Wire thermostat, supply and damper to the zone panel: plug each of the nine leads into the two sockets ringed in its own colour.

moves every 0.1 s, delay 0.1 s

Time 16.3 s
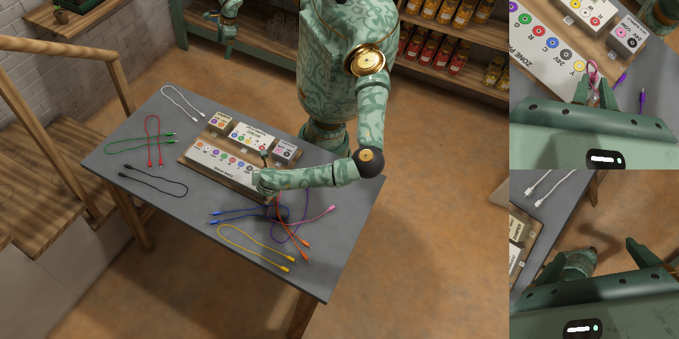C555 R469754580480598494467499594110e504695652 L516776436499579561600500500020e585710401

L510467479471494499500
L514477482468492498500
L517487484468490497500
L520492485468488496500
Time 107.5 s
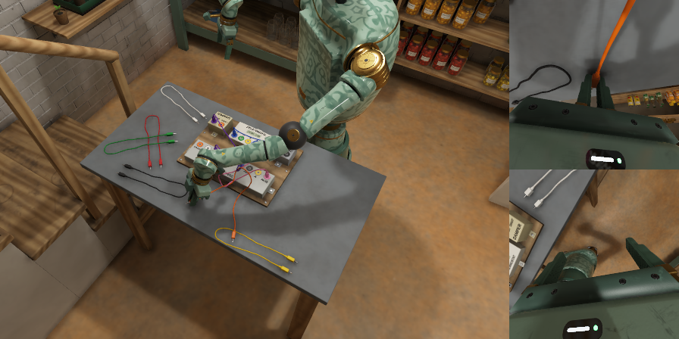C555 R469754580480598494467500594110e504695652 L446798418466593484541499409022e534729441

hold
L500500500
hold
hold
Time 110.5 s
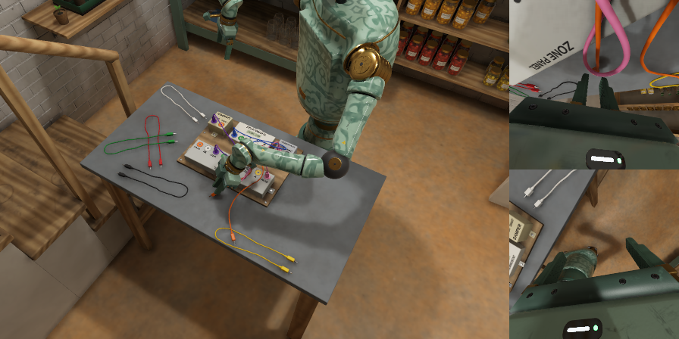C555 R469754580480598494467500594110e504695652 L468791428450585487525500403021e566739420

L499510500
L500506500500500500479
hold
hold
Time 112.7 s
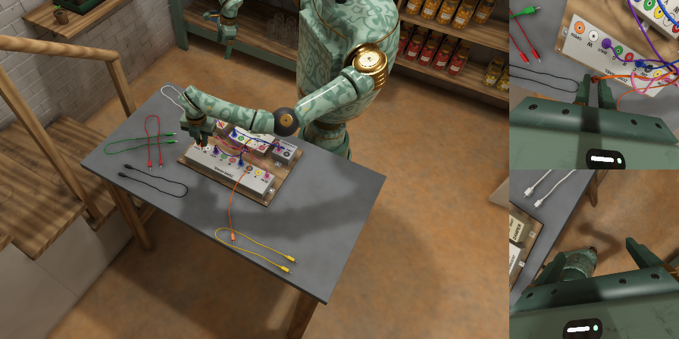C555 R469754580480598494467499594110e503695652 L456760462502599511598500483015e526716445

L489505534518470500500
L490508531518470502500
L491513528518470503500
L493523523517472505500
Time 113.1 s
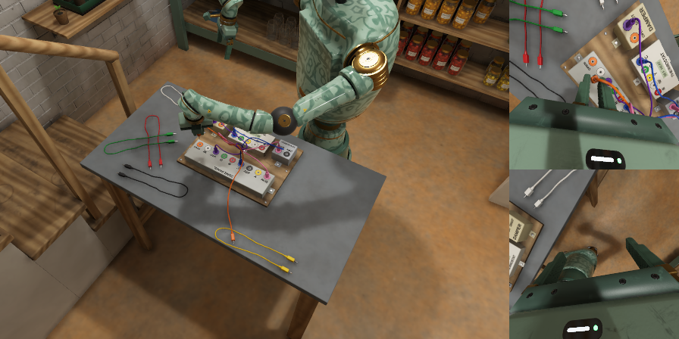C555 R469754580480598494467500594110e504695652 L452763474493594532598500522015e526719447

L495531517514475506500
L498532510509484504500
L499526504504494502500
L500516501
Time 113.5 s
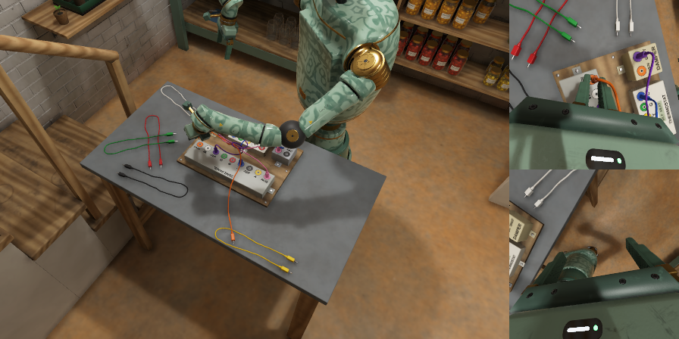C555 R469754580480598494467500594110e504695652 L450776480476587543587499549015e534733445

hold
hold
hold
L501504499501500501500
L501508498502500502500
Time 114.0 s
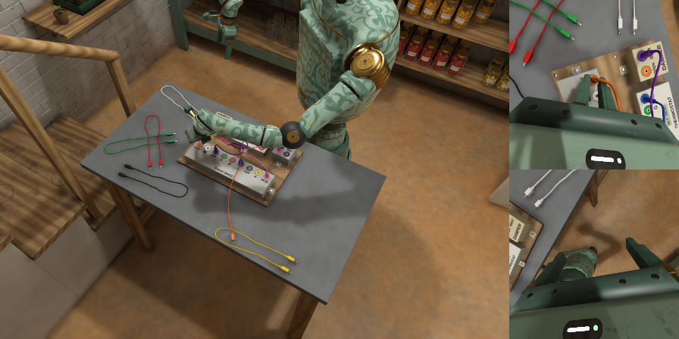C555 R469754580480598494467500594110e504695652 L450778480476587543587499549015e535734445

L501509499
L501506500501499501500
L500504501
L500504500500500500500
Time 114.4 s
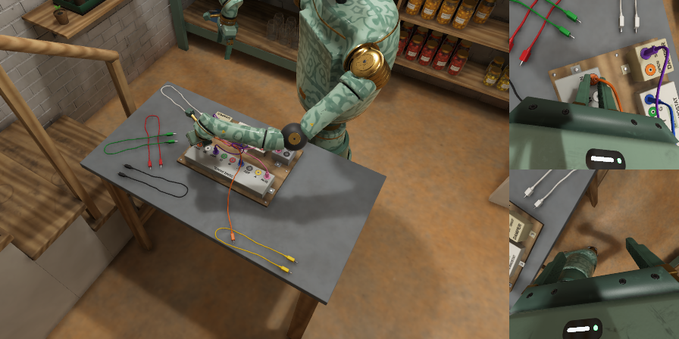C555 R469754580480598494467500594110e504695652 L450781479474585545587500550015e536736445

L500503500
hold
hold
L501504500
L501508500
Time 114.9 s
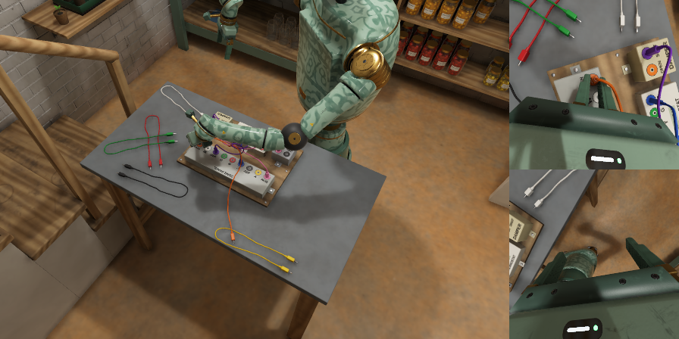C555 R469754580480598494467500594110e504695652 L450782479474585545587500550015e536736446

L500513500
L500515499
L500514499
L501510499
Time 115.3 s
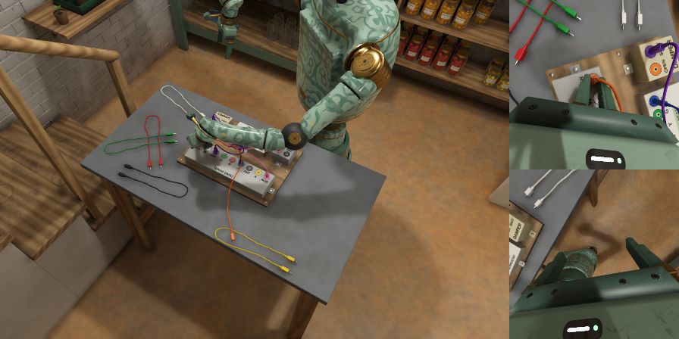C555 R470753580480598493467500594110e504695652 L450785479473585546587500550015e536737447

L501504499
L501499500
L501498500
hold
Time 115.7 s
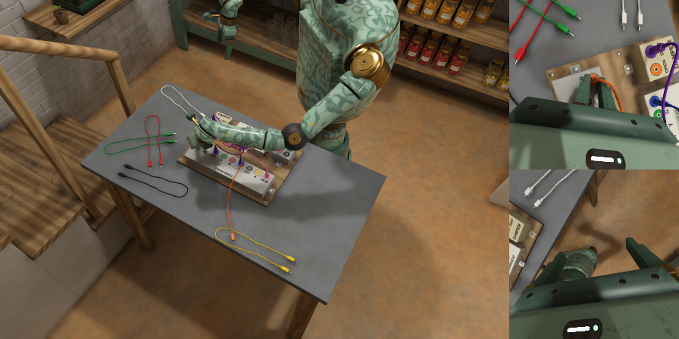C555 R469754580480598494467500594110e504695652 L450785479474585545587500550015e536737446

hold
hold
L501498500500500500510
L501498500500500500508
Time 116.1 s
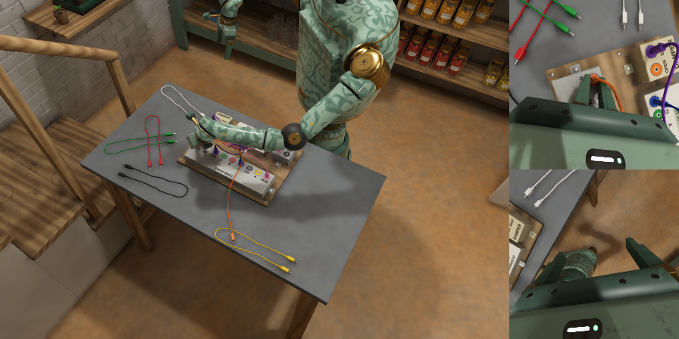C555 R469754580480598494467500594110e504695652 L450785479474585545587500550025e536737446

L501497499
L503487496
L507474489499500499500
L513461477493502496500
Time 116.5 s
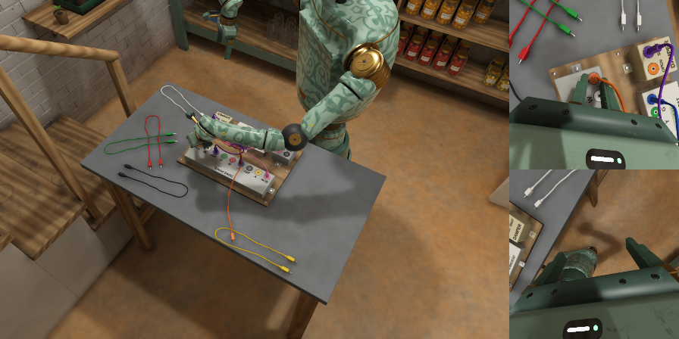C555 R469754580480598494467500594110e504695652 L450781478474586545587500550023e537737445

L517454466486504492500
L521461453478505488500
L523474442472506486500
L525486435470507486500
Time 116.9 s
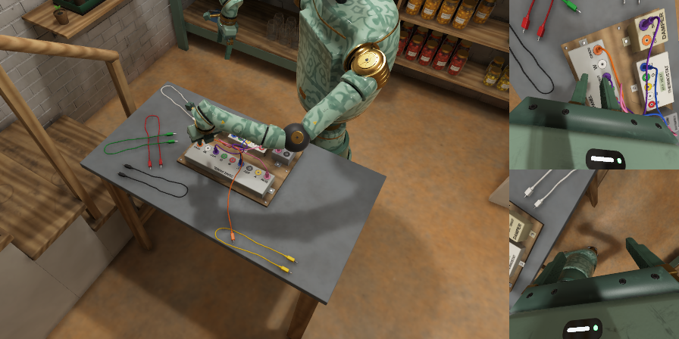C555 R469754580480598493467500594110e504695652 L459764459490598519590501544023e535723435

L526493430469507486500
L527498429469507487500
L527502429468507487500
L526507430468507488500
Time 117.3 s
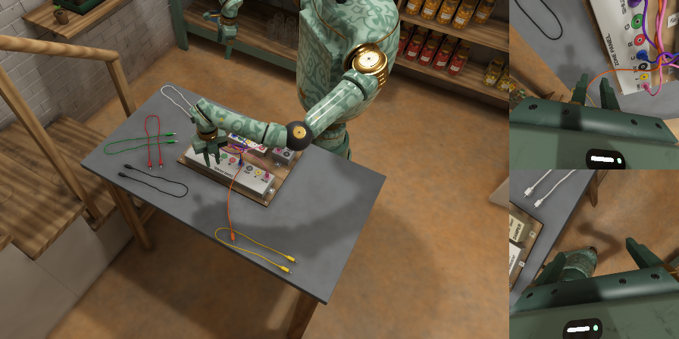C555 R469754580480598494467500594110e504695652 L471763430508597475594500534023e537716429

L525512431467507490500
L524519435467507491500
L521526442468507491500
L516538454472506493500
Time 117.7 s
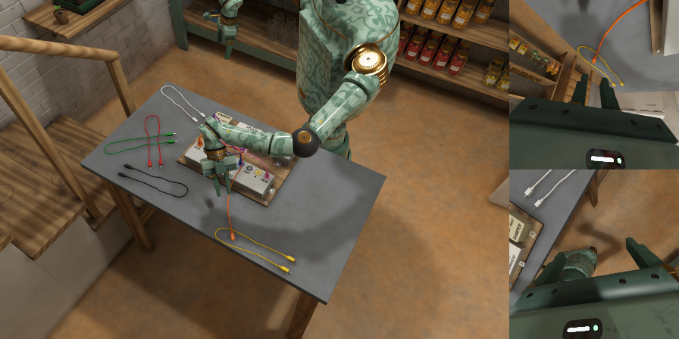C555 R469754580480598494467500594110e504695652 L481771403516574434597500524023e542721425

L511547467477505495500
L506542481486503497500
L503530490
L501517496
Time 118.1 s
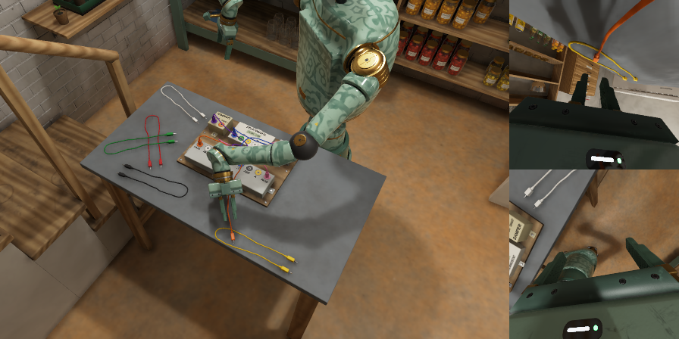C555 R469754580480598494467500594110e504695652 L484788394517557420598500521023e541729431

hold
hold
hold
L502501492500500500493
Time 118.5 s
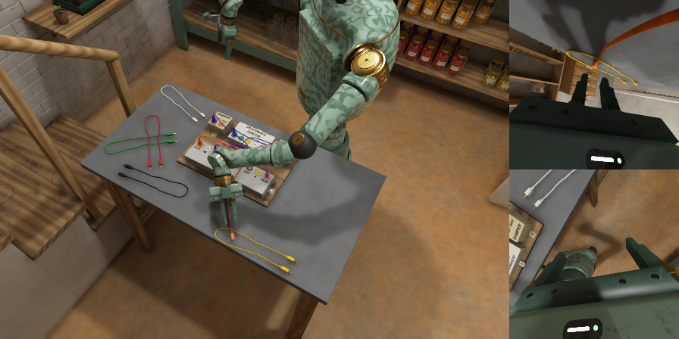C555 R469754580480598494467500594110e504695652 L484789393517557420598500520023e541730432

L503503484
L504509481
L503515483
L502517489
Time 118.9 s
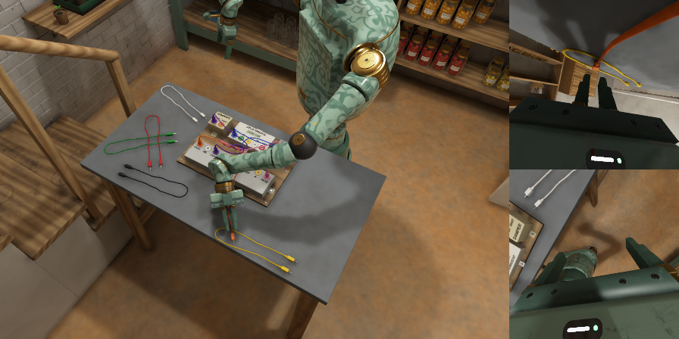C555 R469754580480598494467500594110e504695652 L485792387517557420598500520016e541730431

L501515494
L501511498
L501506500500500501484
hold
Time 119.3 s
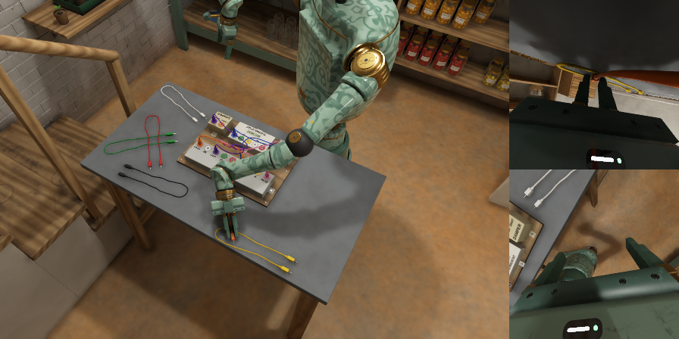C555 R469754580480598494467500594110e504695652 L485798385517557420598500520016e540732435

L500501500
hold
hold
hold
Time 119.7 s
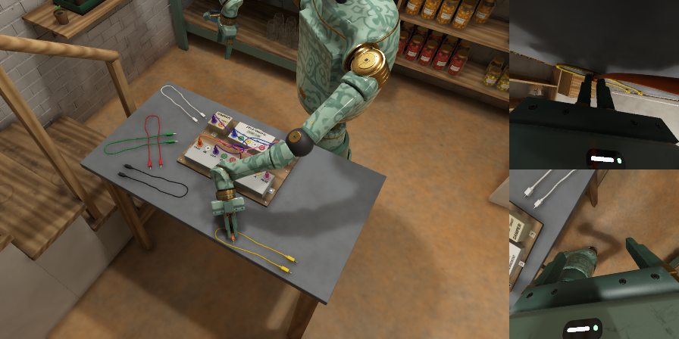C555 R469754580480598493467500594110e504695652 L485798385517557419598500520011e539732436

L500488500
L500472501501500500500
L501454504503497501500
L501444510507493502500e507476476
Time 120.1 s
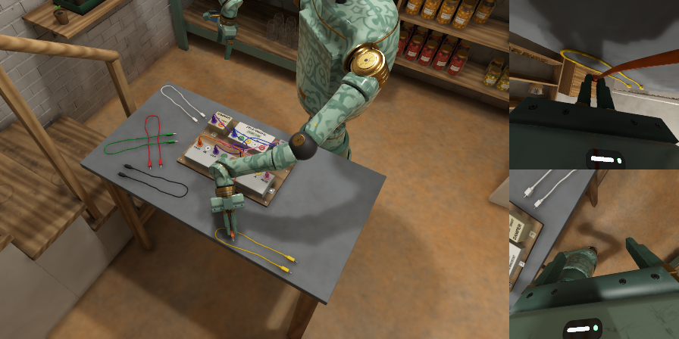C555 R469754580480598494467500594110e504695652 L485791385517558420598500520011e542730431

L499443523513487504500e498474485
L497450538519482505500
L495462552522479508500
L494472561522479510500e487476502
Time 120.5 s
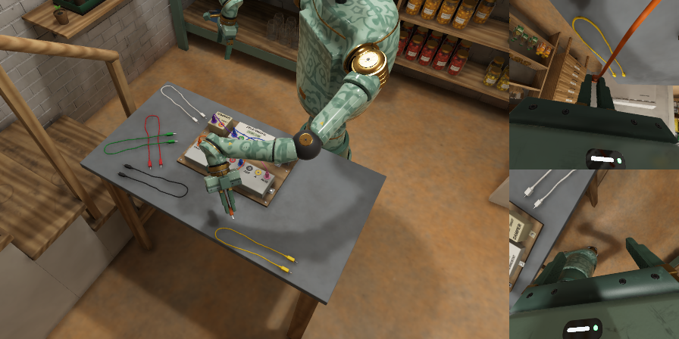C555 R469754580480598494467500594110e504695652 L484767400526578443590501543011e541719425

L494481567521479511500e488468499
L494485570520479512500e493472498
L494491570519480513500e498485498
L494494571517481515500e500495498
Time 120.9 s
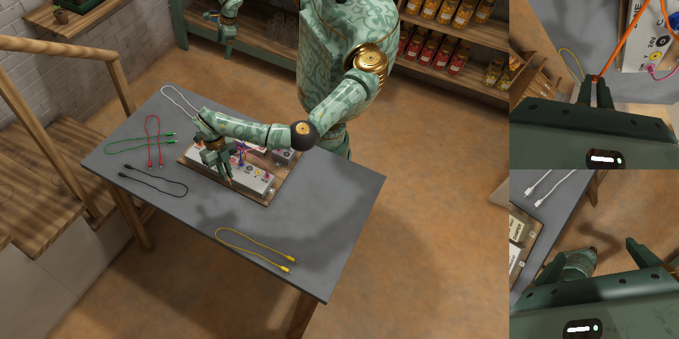C555 R469754580480598494467500594110e504695652 L481762425524592470576501565011e538710424

L494496571516481516500e502503499
L494497571515482516500
L494499571514482517500
L494501570512482518500e501520506
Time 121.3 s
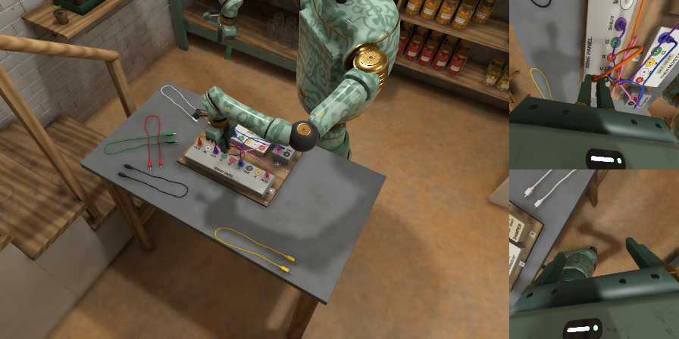C555 R469754580480598494467500594110e504695652 L478760458503600497553501585011e539712424

L494502569511482519500e500526510
L494504569511481521500
L494507566509480523500
L495511563507479524500
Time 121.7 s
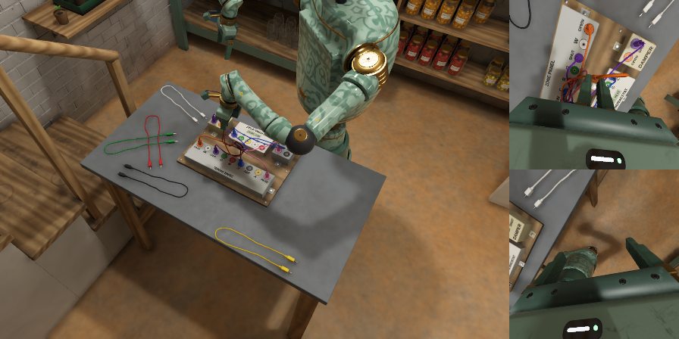C555 R469754580480598494467500594110e504695652 L474762486473596506527501596011e538722430

L495519554506479525500
L497527542504481524500
L499528525502488516500
L500524511501496507500
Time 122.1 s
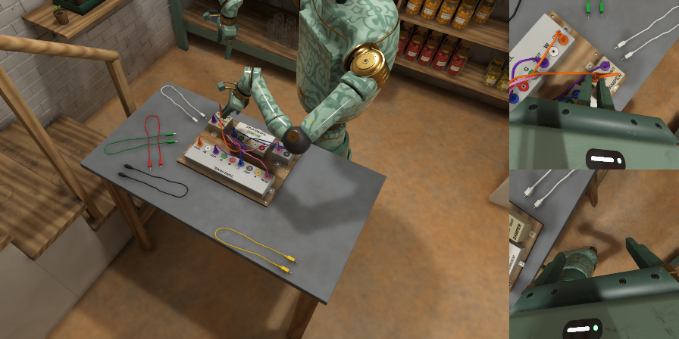C555 R469754580480598494467500594110e503695652 L473771503446584501502500600011e538733439

L495515502
L492505500
L494500500
hold
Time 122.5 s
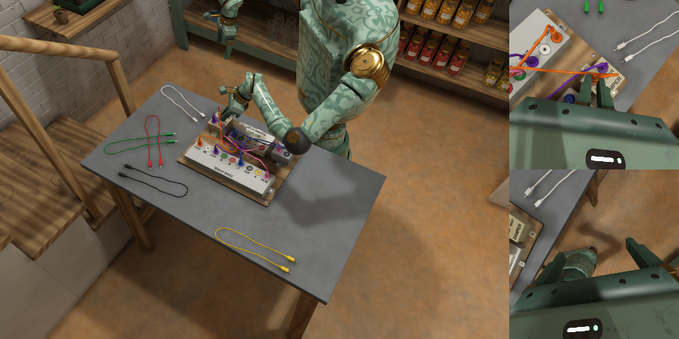C555 R469754580480598494467500594110e504695652 L470776504443582500501500600011e539737442

hold
hold
hold
L500505500501500500500
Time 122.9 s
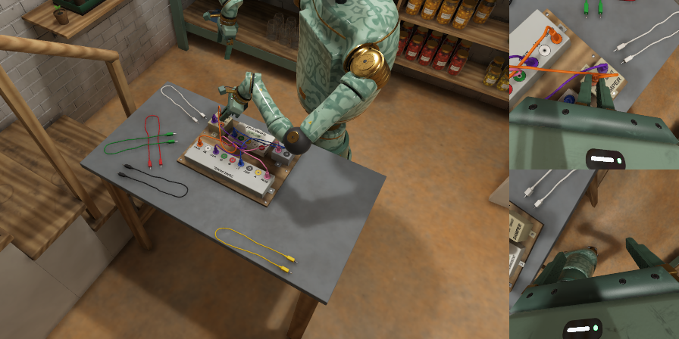C555 R469754580480598494467500594110e504695652 L470776504443582500501500600011e539737442

L500509500501500501500
L500509500
L501506500
L501506500
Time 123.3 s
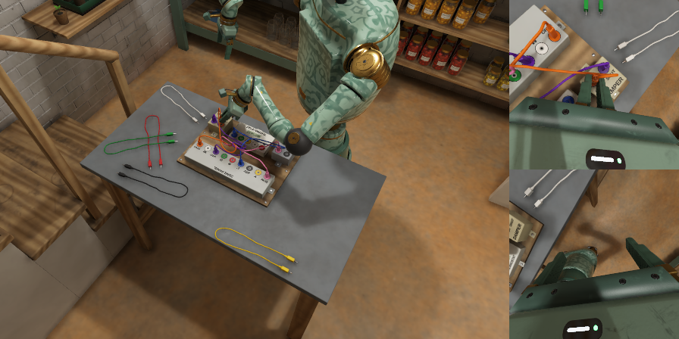C555 R469754580480598494467500594110e504695652 L470779504443582501501499600011e540739442

L500508500
L500513500
L500519500
L500516500
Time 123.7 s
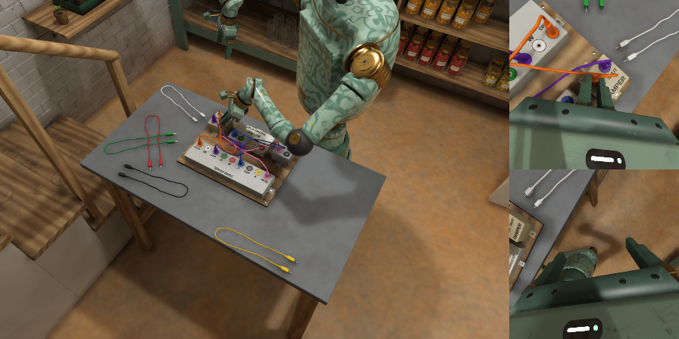C555 R470753580480598493467499594110e504695652 L470783504441581501500499600011e541740442

hold
L500505500
L500500500
L500499500
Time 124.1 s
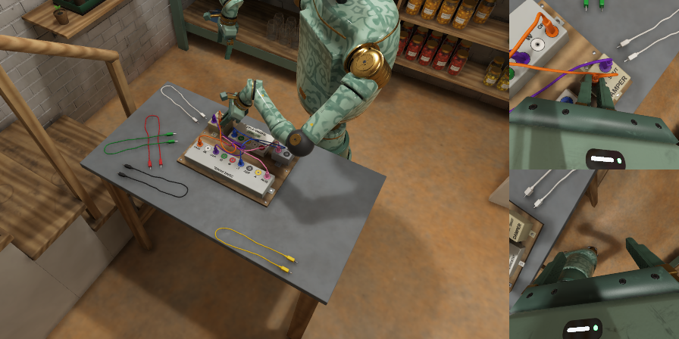C555 R469754580480598494467500594110e504695652 L470783504442582501501499600011e541740442

hold
hold
hold
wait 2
L500499500500500500510
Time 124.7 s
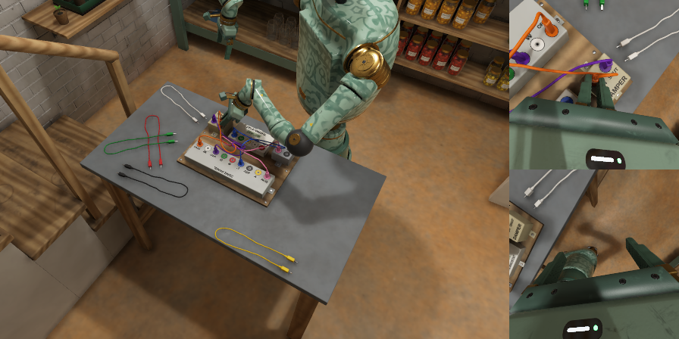C555 R469754580480598494467500594110e504695652 L470783504443582501501499600011e541740442

L500499500500500500509
hold
hold
L503492500
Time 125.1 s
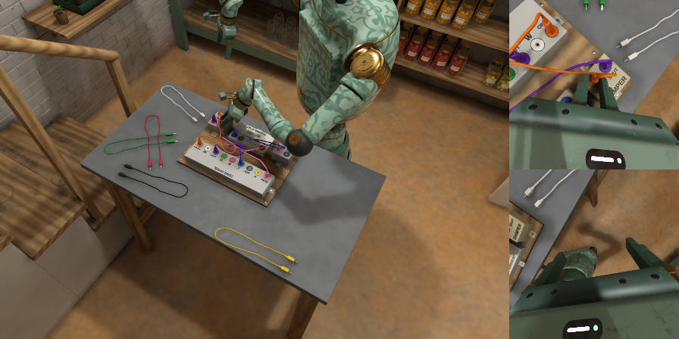C555 R469754580480598494467500594110e504695652 L470783504443582501501499600020e541740442

L508479499
L514464495500501497500
L521451488500503492500e493474481
L525448474499507487503
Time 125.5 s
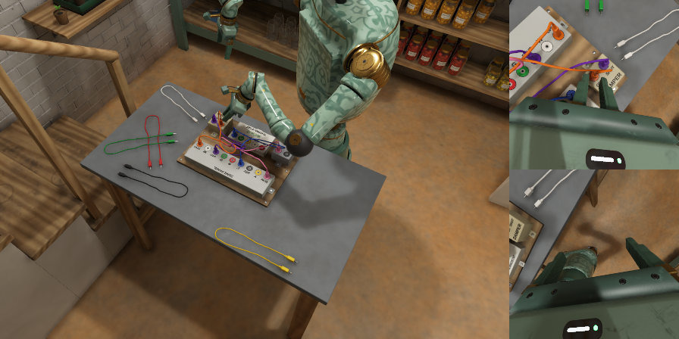C555 R469754580480598493467500594110e504695652 L476769502447585503503499600020e540735438

L527459456497510481500
L526472443496512477500
L525483436496512476500
L523491432496511478500e524475467
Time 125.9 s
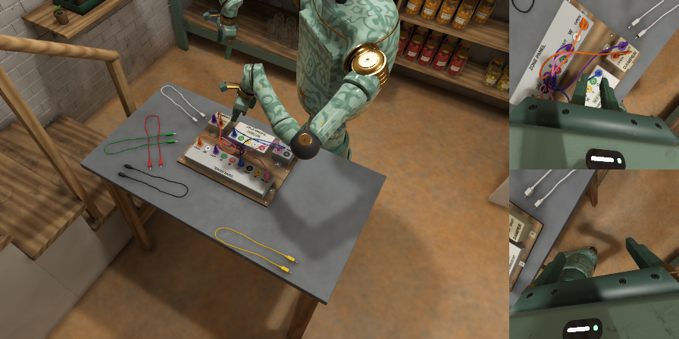C555 R469754580480598493467500594110e504695652 L487756480474596505519500598023e544718422

L523496430495511479500e525480472
L522499429494511480504e523482477
L522502428493510481500e520483482
L521504428492510482500e518486486
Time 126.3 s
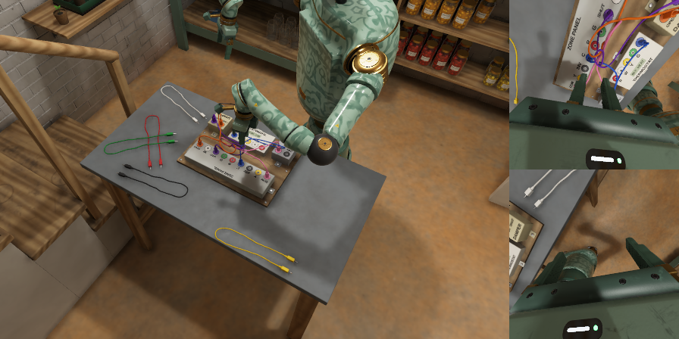C555 R469754580480598493467500594110e504695652 L496755451502600500534500594027e555711412

L521505428492510482500e515488489
L521507427492510482500e513491491
L521508428491510483500
L520509428489510484503
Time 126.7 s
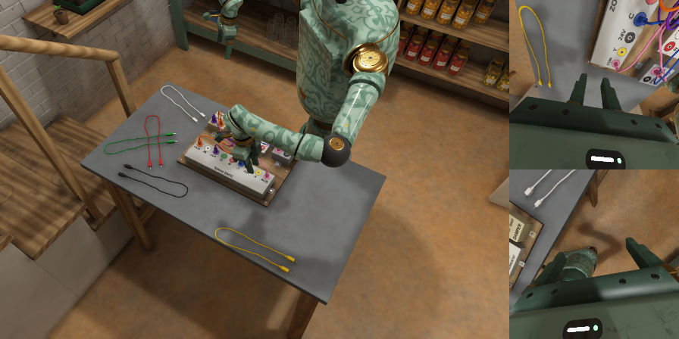C555 R469754580480598494467500594110e504695652 L505758421526596487548499588027e560707408

L520510428488510484500e503492497
L521512428488511483500e501497499
L520514427487511483500
L520519430485512483500
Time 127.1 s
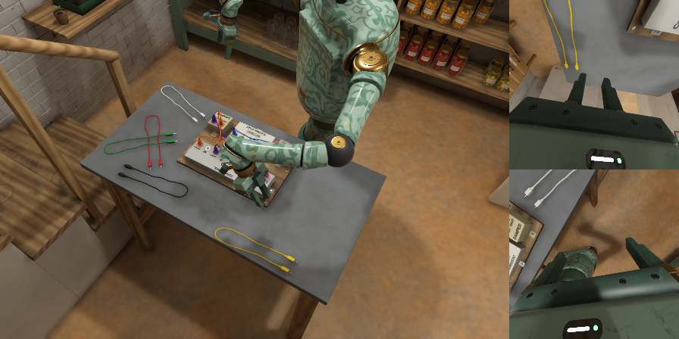C555 R469754580480598493467500594110e504695652 L513764392544584467561500580030e561708407

L520524432484513483500
L519533440484513484500
L516545452484512486500
L512547467488510490500
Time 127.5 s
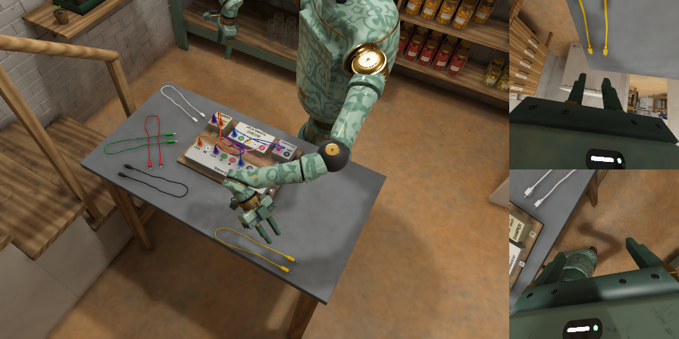C555 R469754580480598494467500594110e504695652 L521778367553563444573500569030e559720412

L507538483493506495500
L503524493
L501511498
hold
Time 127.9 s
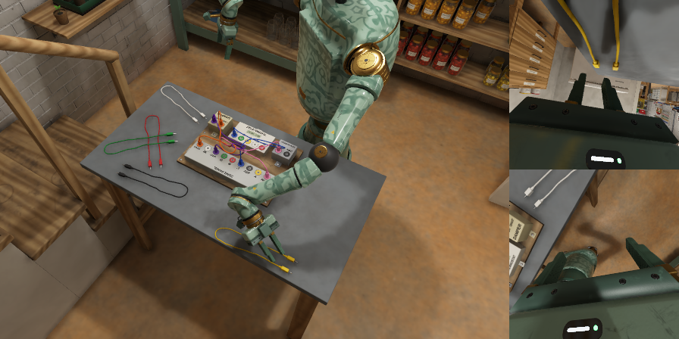C555 R469754580480598494467500594110e504695652 L523789362553557437576500565030e556726417

hold
hold
L506501493
L512503487
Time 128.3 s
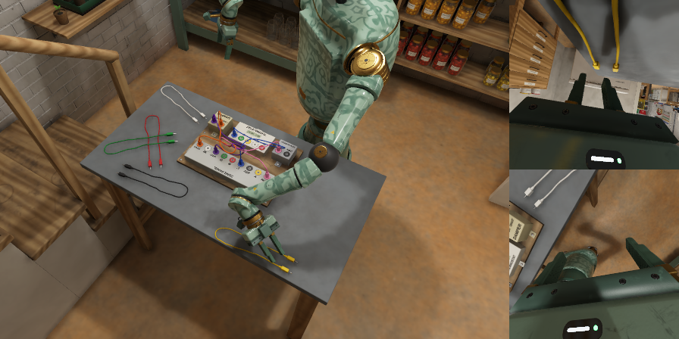C555 R469754580480598494467500594110e504695652 L524789362553557437576500565030e556726416

L513510485
L511516487
L507517492
L504515495
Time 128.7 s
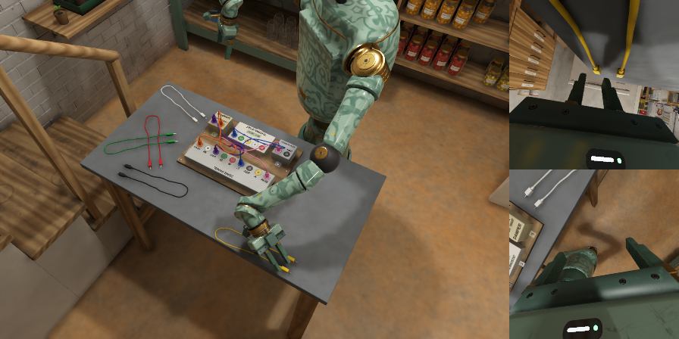C555 R469754580480598494467500594110e504695652 L529795356553557437576500565030e556728418

L501510498
L501506500500500500470
hold
L500501500
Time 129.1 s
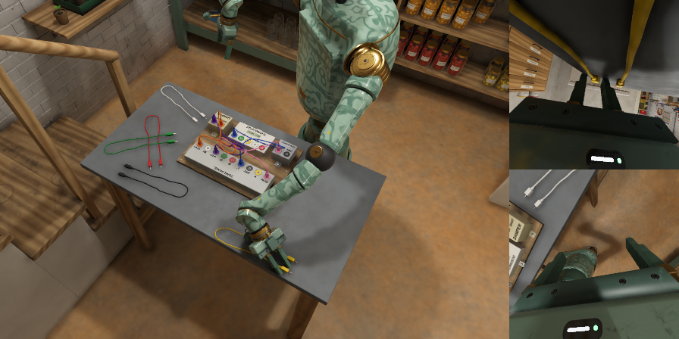C555 R469754580480598493467500594110e504695652 L529798356554557437576500565012e554730420

hold
hold
hold
L500487500
L500472501501501501500
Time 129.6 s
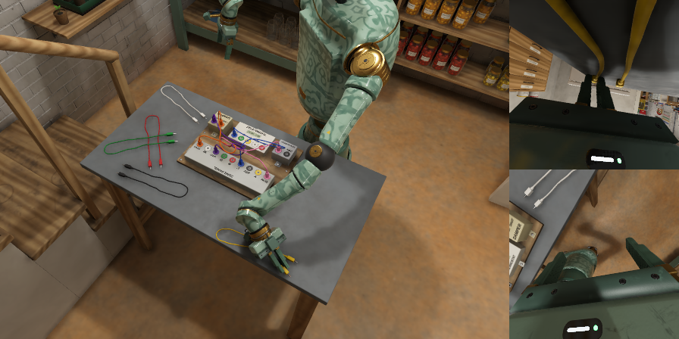C555 R469754580480598493467500594110e504695652 L529798356554557437576500565011e554730420

L501453503503502503500
L499441509507504505500
L496440521513509509500e544463469
L492448535519513512500e544464475
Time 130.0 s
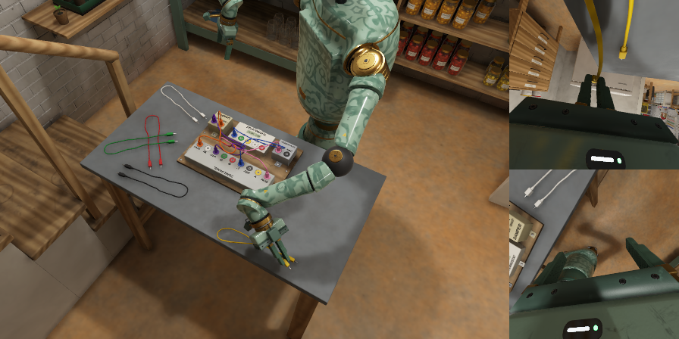C555 R469754580480598494467500594110e504695652 L528778359546564439580501560011e572716406

L489461549524516513500
L486472560527518512500
L484481567529518511500
L483488571530517510500
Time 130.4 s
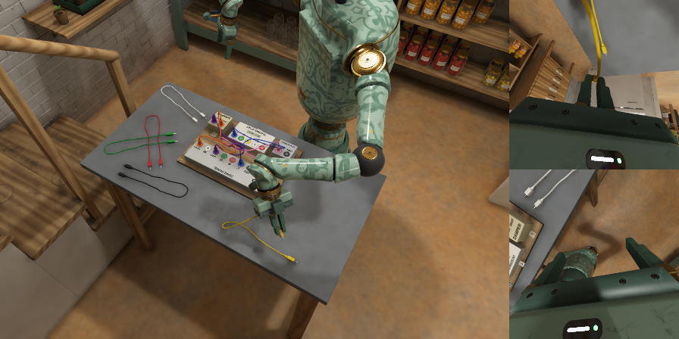C555 R469754580480598494467500594110e504695652 L522763380518588457592500539011e585707401

L482493573530518508500
L481496573530518505500
L481499574530518503500
L482503573531518502500
